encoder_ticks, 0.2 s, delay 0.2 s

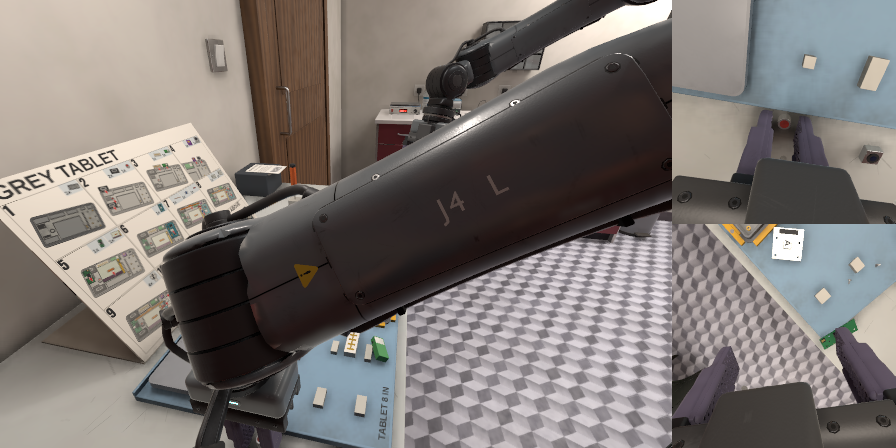R joints -58 -6 12 123 -35 -52 -30, 110 -213 144, 18 21 -96, 76 -65 0, 94. L joints 1 23 -15 67 -42 -55 -46, 361 319 16, 0 0 -100, -99 14 0, 23. Torso joints 726. Base. Camera 254 511 395, 7 -88 -47, -100 -8 -1
1393,1984,2183,3446,1653,1459,1703,94,2062,2314,1881,2814,1566,1426,1527,23,726,0,0,2048

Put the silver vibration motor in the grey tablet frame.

1393,1984,2184,3446,1653,1459,1703,94,2061,2315,1880,2815,1568,1427,1526,20,726,0,0,2048
